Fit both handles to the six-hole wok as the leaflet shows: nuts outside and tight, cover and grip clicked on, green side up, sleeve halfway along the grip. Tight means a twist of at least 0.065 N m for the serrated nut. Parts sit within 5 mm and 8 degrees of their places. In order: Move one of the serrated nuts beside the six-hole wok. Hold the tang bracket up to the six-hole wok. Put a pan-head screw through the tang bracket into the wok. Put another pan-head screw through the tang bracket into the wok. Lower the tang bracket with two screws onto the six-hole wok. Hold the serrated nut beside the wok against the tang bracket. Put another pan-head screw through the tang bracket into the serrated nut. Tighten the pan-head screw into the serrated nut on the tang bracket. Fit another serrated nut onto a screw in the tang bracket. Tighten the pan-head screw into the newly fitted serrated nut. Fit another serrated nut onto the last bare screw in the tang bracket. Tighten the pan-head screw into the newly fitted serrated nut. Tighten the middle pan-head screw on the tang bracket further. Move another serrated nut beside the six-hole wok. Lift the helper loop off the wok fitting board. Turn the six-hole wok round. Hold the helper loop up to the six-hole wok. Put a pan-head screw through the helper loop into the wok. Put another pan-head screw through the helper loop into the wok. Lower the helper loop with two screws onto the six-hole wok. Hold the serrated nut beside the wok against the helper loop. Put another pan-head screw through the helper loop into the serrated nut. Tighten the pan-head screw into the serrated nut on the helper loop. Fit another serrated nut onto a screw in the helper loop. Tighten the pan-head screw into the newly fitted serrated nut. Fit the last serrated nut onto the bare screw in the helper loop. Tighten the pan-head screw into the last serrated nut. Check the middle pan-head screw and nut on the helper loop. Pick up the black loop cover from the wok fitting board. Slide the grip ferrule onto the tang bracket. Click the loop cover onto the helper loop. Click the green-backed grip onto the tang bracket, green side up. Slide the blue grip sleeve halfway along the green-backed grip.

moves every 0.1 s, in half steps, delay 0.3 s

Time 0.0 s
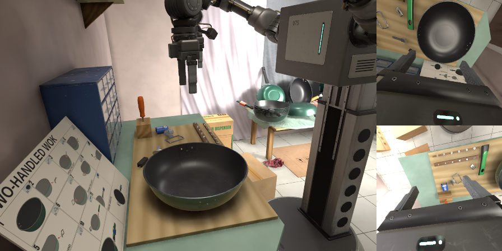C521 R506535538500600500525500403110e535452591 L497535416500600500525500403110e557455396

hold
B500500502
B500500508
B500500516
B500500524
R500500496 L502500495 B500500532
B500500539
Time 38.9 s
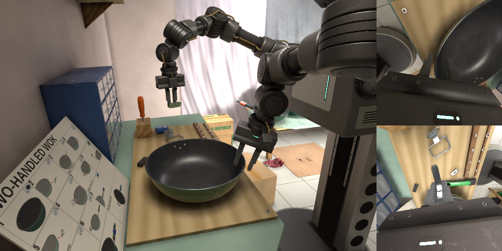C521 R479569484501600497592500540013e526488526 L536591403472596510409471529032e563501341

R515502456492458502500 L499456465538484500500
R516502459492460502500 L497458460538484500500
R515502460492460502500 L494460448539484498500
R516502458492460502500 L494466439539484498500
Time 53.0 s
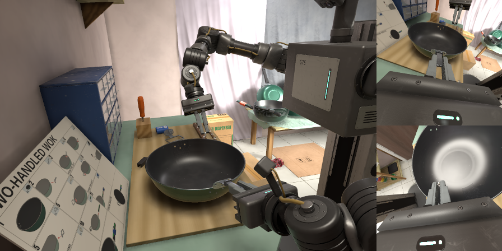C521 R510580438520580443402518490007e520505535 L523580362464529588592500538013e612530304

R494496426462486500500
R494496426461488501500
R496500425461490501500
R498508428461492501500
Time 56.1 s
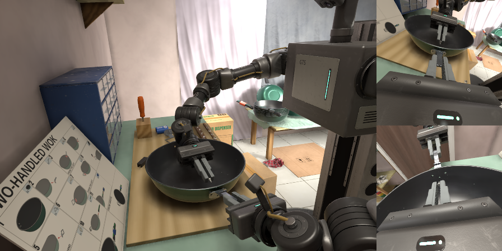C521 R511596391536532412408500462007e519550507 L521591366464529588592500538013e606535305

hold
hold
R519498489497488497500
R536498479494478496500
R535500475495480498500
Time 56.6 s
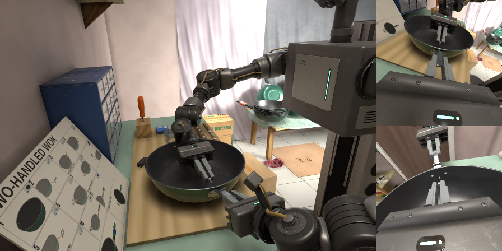C521 R511596391536532412408500462007e519550507 L520591367464529588592500538013e606535305

R520502482497488499500
R511502490
hold
R502500499
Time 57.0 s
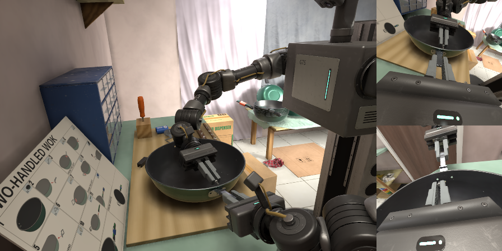C521 R516596388546529416412500452007e520552501 L520591367464529588592500538013e606535305

hold
hold
hold
R501500497
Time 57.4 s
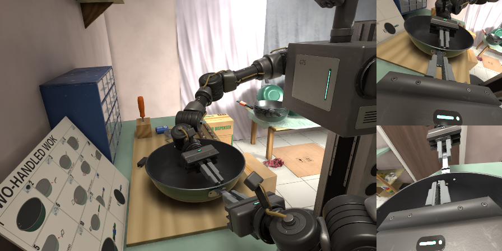C521 R517596387548529417413500450007e521552498 L520591367464529588592500538013e606535305

R502502495
R504502494
R504502494
hold
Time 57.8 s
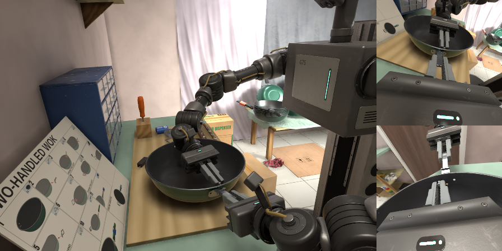C521 R517596386548529417413500450007e521552498 L520591367464529588592500538013e606535305

R502500499
hold
hold
R502500499
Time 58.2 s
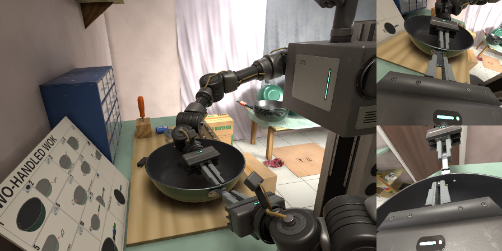C521 R518597385548529417413500450007e521553497 L520591367464529588592500538013e606535305

R505502496498500501500
R506502493
R504502494
hold
R502500499
R500500500
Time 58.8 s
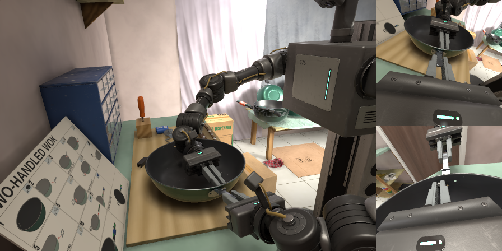C521 R518597384547528417413500450007e522553497 L520591367464529588592500538013e606535305

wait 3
R502500499
hold
hold
R500500500
L500500500
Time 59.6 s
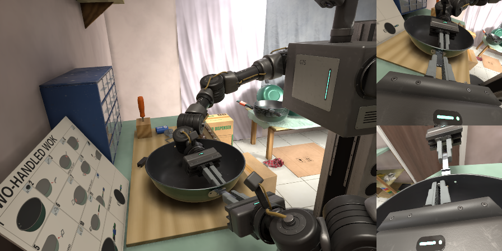C521 R519597384547528417413500451007e522554496 L520591367464529588592500538013e606535305

hold
R501500502500500500510
R501500502500500500506
L501500502
R500500500
R497498503
R491490518
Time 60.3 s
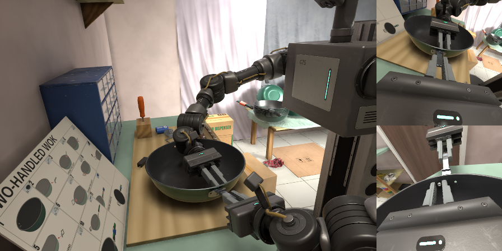C521 R519597384547528417413500450016e522554496 L520591367464529588592500538013e606535305

R480476533
R476450540
R479430536
R482414533
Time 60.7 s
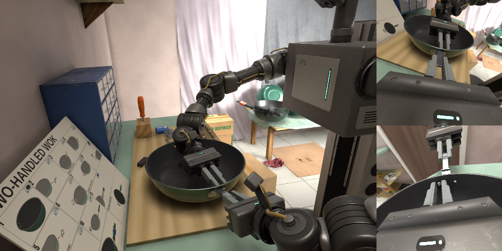C521 R518597385547528417413500450013e521553497 L520591367464529588592500538013e606535305

R483416534502500499505
R489448543515502500500
R495484551530504499500
R499502555537508498500
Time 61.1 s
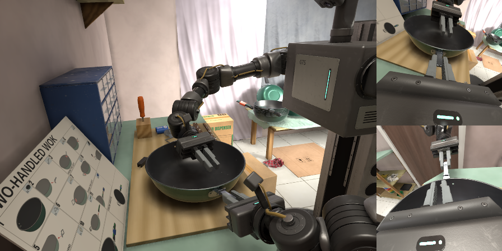C521 R514584392547528416413500451013e518545506 L520591367464529588592500538013e606535305

R500506557538510500500
R498506558538510500500
R498506558538510500500
R500504557538512500500
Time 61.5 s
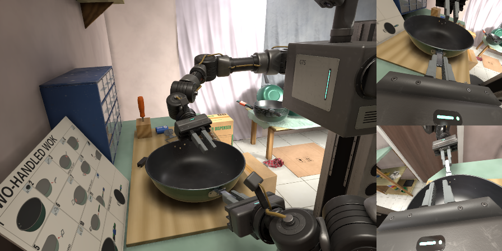C521 R512578402545541421411508454018e516532514 L520591367464529588592500538013e606535305

R498504558537512503500
R498504558537514503500
R499504560537514503500
R499502560537516505500
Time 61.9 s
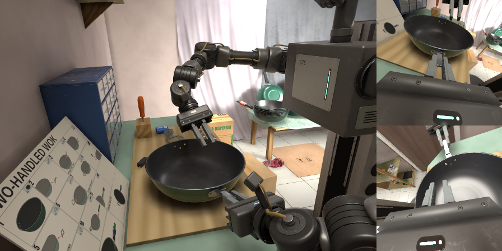C521 R512579414539561431408519465018e516520520 L520591367464529588592500538013e606535305

R498502558536516506500e517438499
R498502558534516506500
R497502561534516506500
R498502563535518508500
